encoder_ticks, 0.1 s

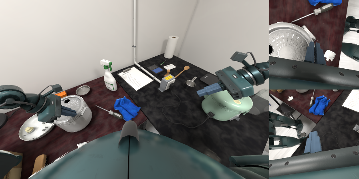R joints 87 97 -83 122 -49 69 -62, 336 -287 296, 11 70 -71, 99 -17 -1, 0. L joints 36 94 -52 132 -87 54 -28, 333 290 175, 20 -37 -91, -89 -45 -1, 4. Torso joints 400. Base. Head -2 47. Camera 109 -3 577, 68 -3 -74, -4 -100 0
3034,3153,1099,3433,1491,2831,1341,0,2462,3115,1457,3549,1056,2660,1733,4,400,0,0,2048,2020,2587

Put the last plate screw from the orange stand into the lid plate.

3034,3153,1099,3433,1491,2831,1341,3,2459,3113,1455,3547,1052,2656,1733,5,400,0,0,2048,2019,2587
